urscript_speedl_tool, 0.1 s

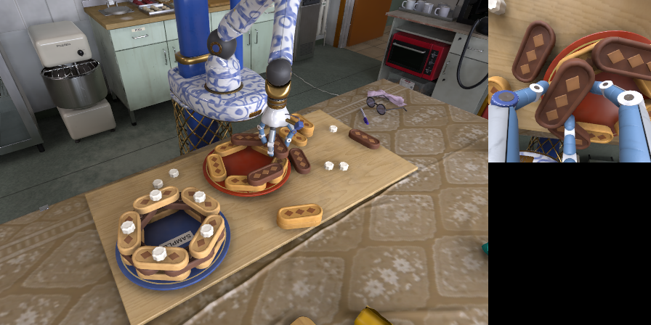R 97 610 862, 0 100 0, -97 0 -25, 67, tips 0 -43 147, 35 20 146, -35 20 147. Base. Camera 706, 0 62 78, 100 1 0

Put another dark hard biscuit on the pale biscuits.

speedl(in_tool([0.010, -0.003, 0.074, 0.00, 0.00, 0.00]), a=5)
rq_move(162)
set_thumb([0.000, 0.000, 0.000])
set_index([0.000, 0.000, 0.000])
set_middle([0.000, 0.000, 0.000])
set_base([0.000, 0.000, 0.00])
